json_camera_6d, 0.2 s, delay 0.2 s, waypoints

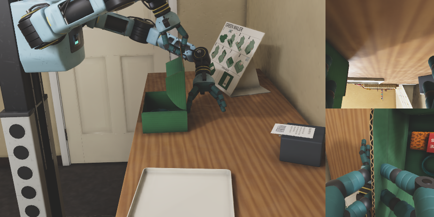R 62 -207 1328, 44 84 30, -90 41 15, 0, tips 19 -6 130, 19 7 130, -19 6 130, -19 -6 130. L 158 -6 1404, 2 88 -47, 100 -4 -2, 112, tips 18 66 131, 19 -65 131, -19 -65 131, -19 66 131. Base. Camera 534, -5 -94 -34
{"right": {"position": [0.062, -0.207, 1.328], "rotation": [-0.004, 0.341, -0.940, -0.897, 0.415, 0.154], "gripper": 0.000, "thumb": [0.019, -0.006, 0.130], "index": [0.019, 0.007, 0.130], "middle": [-0.019, 0.006, 0.130], "ring": [-0.019, -0.006, 0.130]}, "left": {"position": [0.158, -0.006, 1.404], "rotation": [0.038, 0.468, 0.883, 0.999, -0.037, -0.023], "gripper": 0.112, "thumb": [0.018, 0.066, 0.131], "index": [0.019, -0.065, 0.131], "middle": [-0.019, -0.065, 0.131], "ring": [-0.019, 0.066, 0.131]}, "base": [0.000, 0.000, 0.000]}

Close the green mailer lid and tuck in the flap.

{"right": {"position": [0.048, -0.206, 1.328], "rotation": [-0.004, 0.339, -0.941, -0.686, 0.683, 0.250], "gripper": 0.000, "thumb": [0.019, 0.022, 0.110], "index": [0.019, -0.033, 0.096], "middle": [-0.019, -0.032, 0.097], "ring": [-0.019, 0.033, 0.097]}, "left": {"position": [0.159, -0.005, 1.404], "rotation": [0.039, 0.454, 0.890, 0.999, -0.041, -0.023], "gripper": 0.112, "thumb": [0.019, 0.066, 0.131], "index": [0.019, -0.066, 0.131], "middle": [-0.019, -0.066, 0.131], "ring": [-0.019, 0.066, 0.131]}, "base": [0.000, 0.000, 0.000]}
